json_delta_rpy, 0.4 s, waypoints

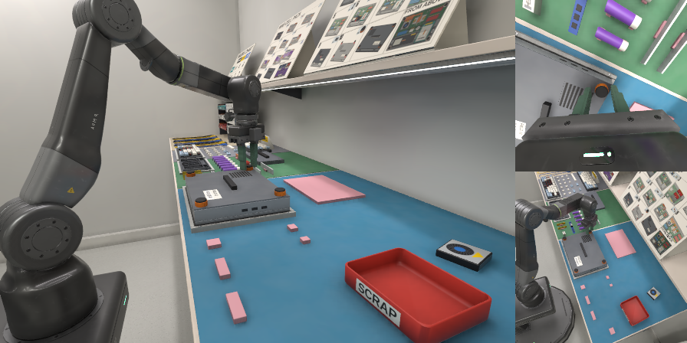R 532 243 64, 0 0 -100, 86 51 0, 36. Base. Camera 322 -582 256, 27 93 -24, 96 -29 -3

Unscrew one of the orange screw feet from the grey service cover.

{"arm": {"position": {"x": 0.0, "y": 1.2, "z": 0.3}, "rotation": {"roll": -0.4, "pitch": 0.3, "yaw": 55.6}, "grip": 0.14}, "base": {"forward": -0.1, "left": 0.0, "turn_left": 0.0}}
